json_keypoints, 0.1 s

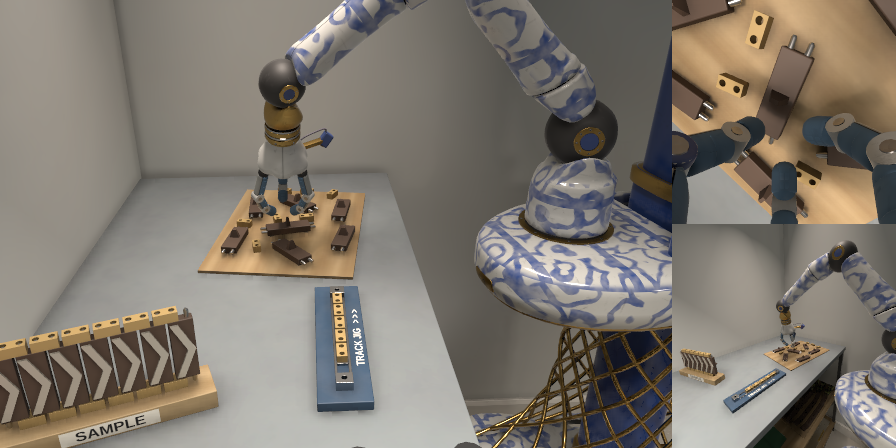R 537 -175 928, -1 -31 -95, 16 94 -30, 30, tips 0 -23 147, 20 11 147, -20 12 147. Base. Camera 678 843 1375, -21 -88 -43, -97 24 -1
{"arm": {"points": [537.6, -137.9, 1042.7, 532.8, -198.0, 936.0, 540.6, -151.0, 920.9], "thumb": [0.0, -23.0, 146.8], "index": [20.0, 11.3, 146.6], "middle": [-19.9, 11.7, 146.8]}, "base": [0.0, 0.0, 0.000]}

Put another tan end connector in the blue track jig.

{"arm": {"points": [537.6, -184.2, 1038.2, 538.1, -250.6, 935.2, 538.7, -203.9, 917.2], "thumb": [0.0, -22.5, 146.4], "index": [20.1, 11.2, 146.6], "middle": [-19.9, 11.4, 146.6]}, "base": [-0.1, 0.2, 0.000]}
